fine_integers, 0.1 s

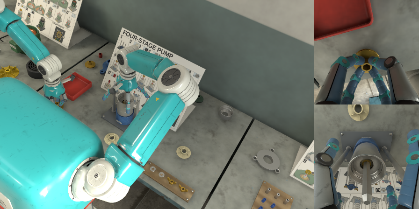R 439 -39 141, 0 0 -100, 70 72 0, 125, tips 0 -69 124, 86 0 116, 0 70 124, -86 0 116. L 307 228 26, 0 0 -100, 52 -86 0, 14, tips 0 14 123, 14 0 122, 0 -14 123, -14 0 123. Base. Camera -220 -506 1004, 61 30 -74, 56 -82 13
43894,-3851,14104,-11800,-29063,-50,12496,0,-6870,12411,8616,0,11575,0,6966,12388,-8618,0,11573,30658,22829,2599,30232,8407,-19,1418,0,1361,12289,1411,0,12240,0,-1397,12290,-1394,0,12292,0,0,0

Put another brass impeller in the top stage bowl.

43889,-3853,14109,-11800,-29063,-51,12610,0,-7340,12270,9577,0,10921,0,7188,12321,-9584,0,10919,30659,22828,2629,30231,8407,-17,50,0,982,12097,1061,0,12040,0,-916,12096,-815,0,12025,1,0,4
